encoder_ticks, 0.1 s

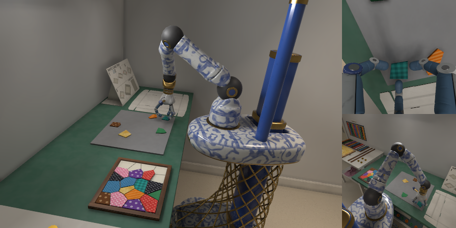R joints 7 51 -54 122 66 45 -46, 300 -293 27, 1 2 -100, 49 -87 -1, 49, tips 0 -33 134, 28 16 133, -28 16 133. Torso joints 548. Base. Camera 458 964 594, -14 -91 -40, -99 11 9
2133,2628,1439,3441,2797,2555,1529,49,0,-33,134,28,16,133,-28,16,133,548,0,0,2048

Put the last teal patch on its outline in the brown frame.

2155,2642,1436,3420,2799,2568,1563,49,0,-32,134,28,16,134,-28,16,133,548,0,0,2048
